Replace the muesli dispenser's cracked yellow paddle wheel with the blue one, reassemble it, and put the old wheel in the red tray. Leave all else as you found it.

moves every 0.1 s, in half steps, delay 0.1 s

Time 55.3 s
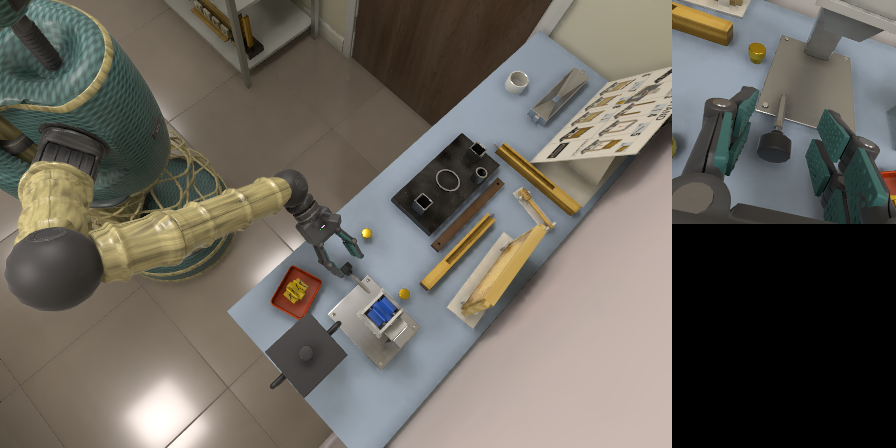C571 R518754314559558444431500428056e410651283

R503510500
R505524496500498500500
R505536494
R504540491500498500500e517522490
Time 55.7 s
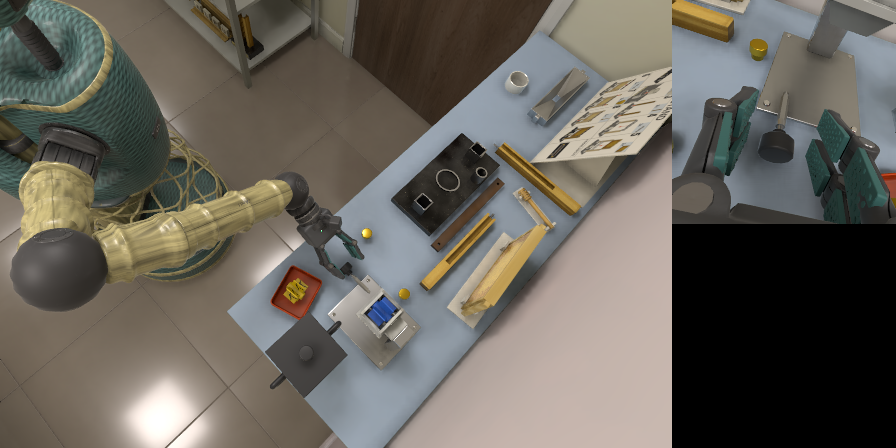C571 R518758314559558444431500427056e411652283

R505534494500496500500e515522489
R504528495e512516494
R501516498e508508499
Re503504500
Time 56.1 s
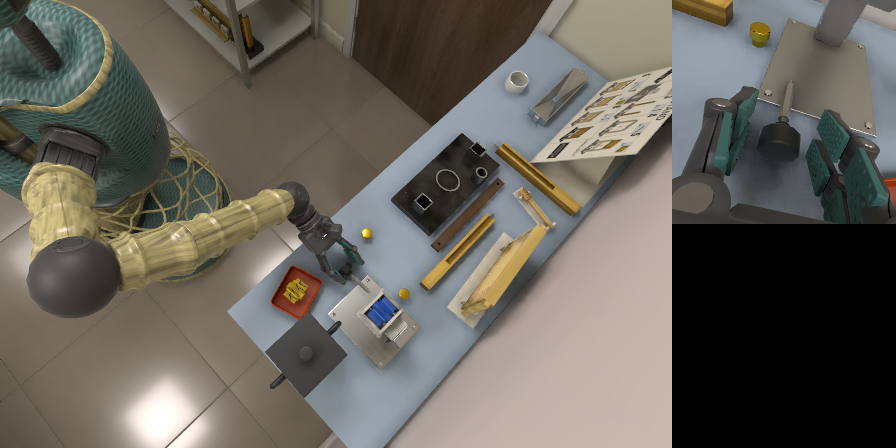C571 R519765312560558445432500426056e414656281

hold
hold
R500498500500500500470
hold
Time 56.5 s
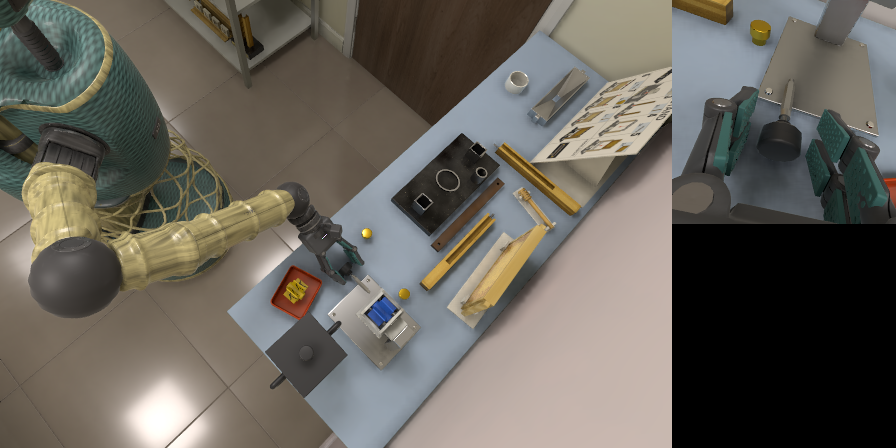C571 R519765312560558445433500426056e414656281

hold
hold
hold
hold
R499482502493500502500
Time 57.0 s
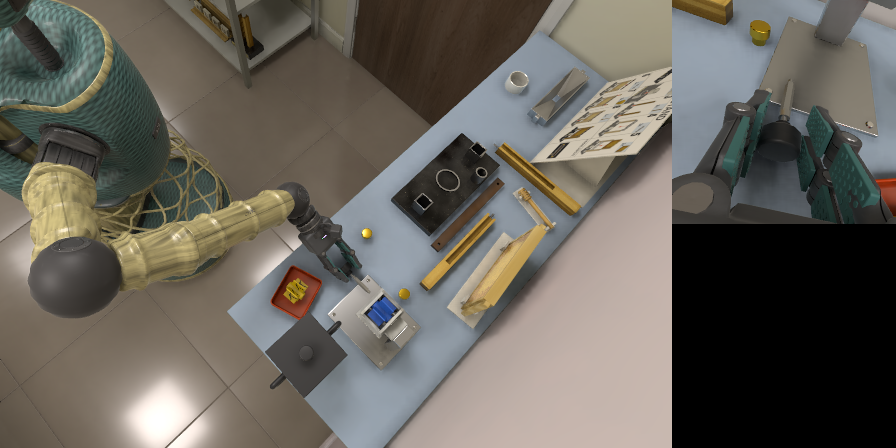C571 R519765312560558445432500426036e414656281

R498460499487500508500
R492430497479502512500e482454539
R487410491472504514500e473446544
R482402484469504515500e466440550
